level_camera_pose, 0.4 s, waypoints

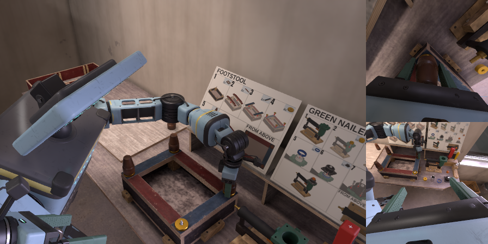R -190 459 347, 64 56 53, 75 -28 -60, 110. L 167 799 786, 0 100 0, -33 0 -94, 56. Base. Camera 923, 0 54 84, 100 1 0
R452615337564556553575472440110 L542700447500600500467500406056 B500500500

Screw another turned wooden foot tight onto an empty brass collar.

L542700447500600500554500416056
